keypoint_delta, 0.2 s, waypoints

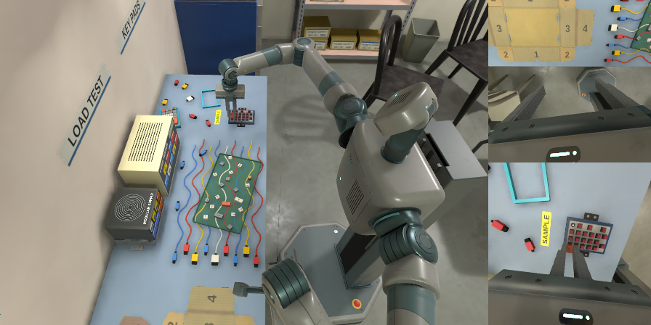R -73 1064 1054, 0 100 0, 100 0 -4, 16. L 68 845 148, 0 100 0, -10 0 100, 128. Base. Camera 1119, -1 81 58, 100 1 0

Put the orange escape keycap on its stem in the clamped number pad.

R500506501504500501495500501 L500500500 B500500500
